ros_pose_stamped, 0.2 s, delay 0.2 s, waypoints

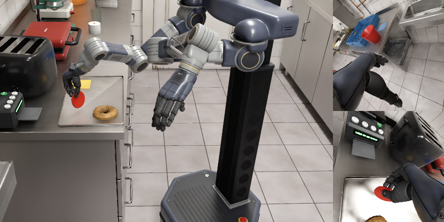R 630 -134 93, -1 1 -100, 61 -79 -2, 6, tips 16 36 125, 21 57 126, 4 58 126, -13 74 122, -28 75 109. L 461 390 262, 0 0 -100, -90 -43 0, 96, tips 15 12 123, 21 -106 124, 4 -106 125, -13 -107 122, -28 -104 102. Base. Camera 878 1238 861, -37 -77 -53, -91 41 4
right_pose: {position: {x: 0.6299, y: -0.1337, z: 0.0934}, orientation: {x: -0.947, y: -0.321, z: 0.004, w: 0.008}}
right_gripper: {position: 0.0057}
right_thumb: {thumb_x: 0.0163, thumb_y: 0.0363, thumb_z: 0.1253}
right_index: {index_x: 0.0215, index_y: 0.0566, index_z: 0.1258}
right_middle: {middle_x: 0.0041, middle_y: 0.0575, middle_z: 0.1259}
right_ring: {ring_x: -0.0126, ring_y: 0.0735, ring_z: 0.1217}
right_little: {little_x: -0.0276, little_y: 0.0751, little_z: 0.1089}
left_pose: {position: {x: 0.4612, y: 0.3903, z: 0.2620}, orientation: {x: 0.844, y: -0.536, z: 0.001, w: 0.001}}
left_gripper: {position: 0.0960}
left_thumb: {thumb_x: 0.0151, thumb_y: 0.0120, thumb_z: 0.1231}
left_index: {index_x: 0.0211, index_y: -0.1057, index_z: 0.1242}
left_middle: {middle_x: 0.0040, middle_y: -0.1062, middle_z: 0.1253}
left_ring: {ring_x: -0.0125, ring_y: -0.1069, ring_z: 0.1216}
left_little: {little_x: -0.0281, little_y: -0.1044, little_z: 0.1022}
base: {forward: 0.0000, left: 0.0000, turn_left: 0.000}

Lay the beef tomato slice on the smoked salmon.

right_pose: {position: {x: 0.5866, y: -0.2312, z: 0.1139}, orientation: {x: -0.946, y: -0.325, z: 0.002, w: 0.008}}
right_gripper: {position: 0.0000}
right_thumb: {thumb_x: 0.0166, thumb_y: 0.0391, thumb_z: 0.1246}
right_index: {index_x: 0.0208, index_y: 0.0551, index_z: 0.1256}
right_middle: {middle_x: 0.0043, middle_y: 0.0574, middle_z: 0.1258}
right_ring: {ring_x: -0.0126, ring_y: 0.0744, ring_z: 0.1216}
right_little: {little_x: -0.0275, little_y: 0.0752, little_z: 0.1089}
left_pose: {position: {x: 0.4611, y: 0.3895, z: 0.2626}, orientation: {x: 0.844, y: -0.536, z: 0.000, w: 0.001}}
